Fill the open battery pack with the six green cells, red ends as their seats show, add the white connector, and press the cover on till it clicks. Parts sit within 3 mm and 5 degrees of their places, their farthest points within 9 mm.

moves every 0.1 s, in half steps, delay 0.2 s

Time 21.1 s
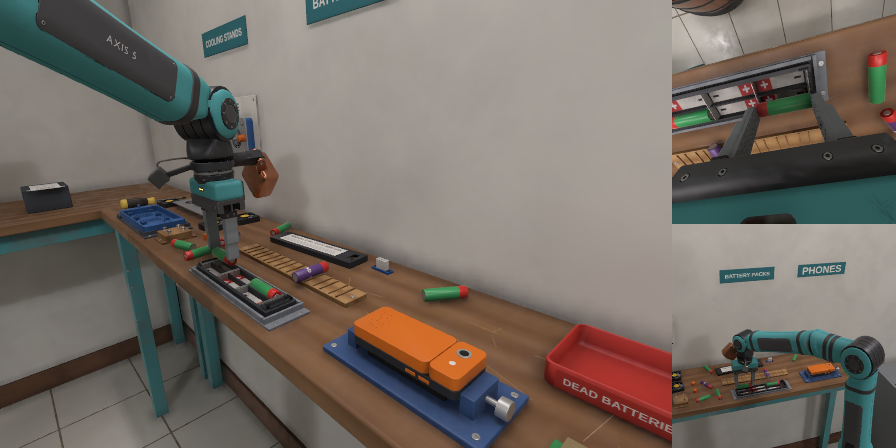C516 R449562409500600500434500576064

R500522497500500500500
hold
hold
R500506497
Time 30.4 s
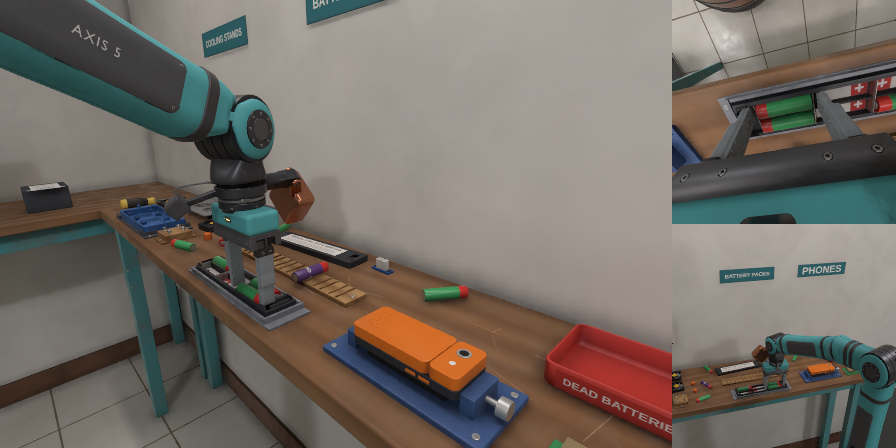C516 R468565380500600500434500575080

R500476497501498498500
R504456498503492497500
R527430497505478494500
R556418495510462492500
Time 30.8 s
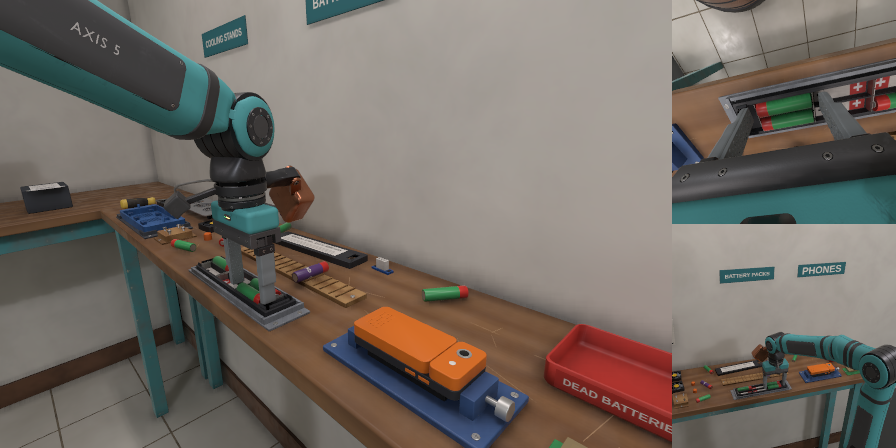C516 R468562380500600500433500574080

R596434494513452490500
R627460491515448490500
R645484490515448490500
R655494490516448491500
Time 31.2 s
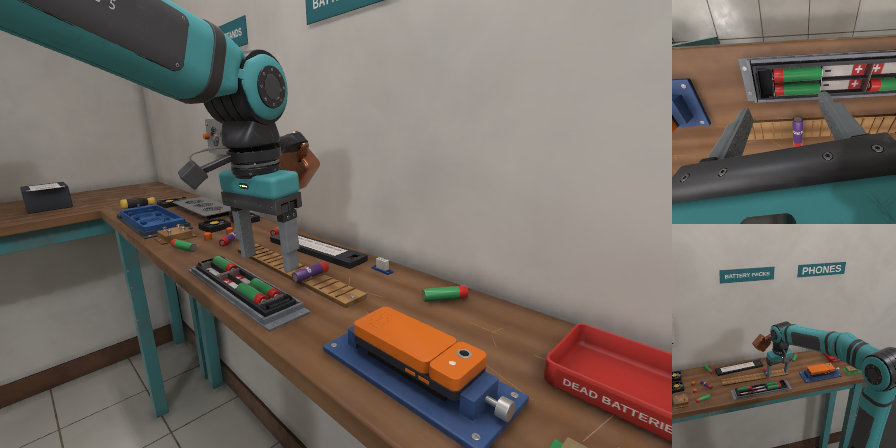C516 R484551379504600509415499553080

R655496488514450492500
R654496488515450493500
R653500489517450494500
R652506489518450496500
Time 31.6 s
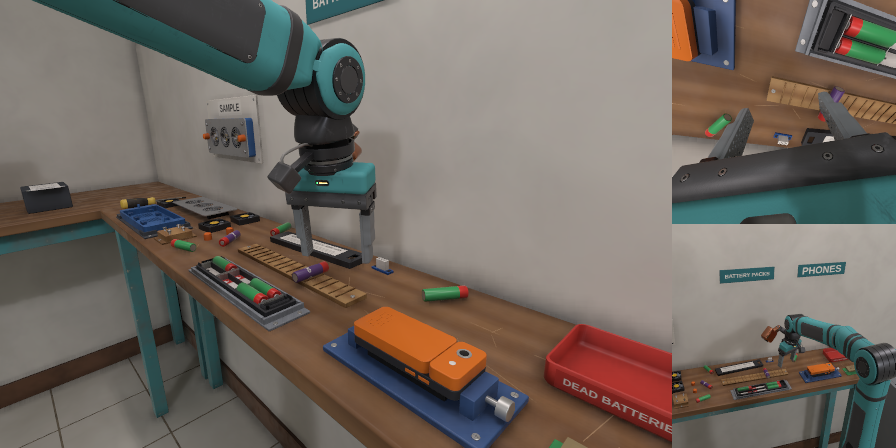C516 R509551378504598518404499526080

R644516488516450495500
R629526489514454497500
R600530493512462498500
R569530494511472498500
